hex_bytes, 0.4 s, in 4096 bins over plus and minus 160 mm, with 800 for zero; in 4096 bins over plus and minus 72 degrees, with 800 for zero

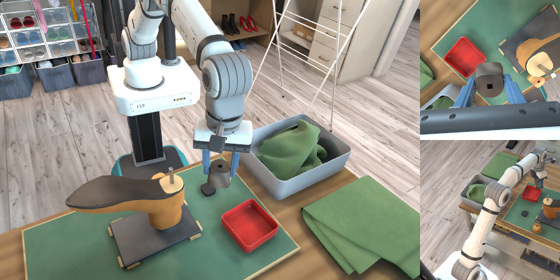R 36 454 442, 0 100 0, -100 0 9, 46. Camera 679, 2 64 76, 100 -3 0

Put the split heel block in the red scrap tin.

82C58BA497FF8073CEB8D
